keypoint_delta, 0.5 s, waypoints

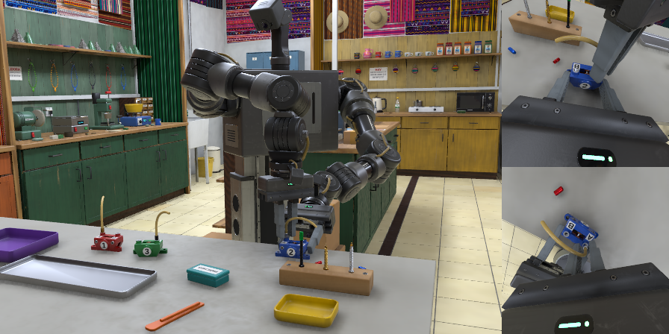R 69 298 1029, 0 100 0, -91 0 -41, 16. L 91 329 1028, -38 40 -84, -91 0 41, 54. Camera 347, 0 15 99, 100 2 0

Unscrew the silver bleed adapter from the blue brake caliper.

R500500499491500467510500538 L500500500509501496490501504
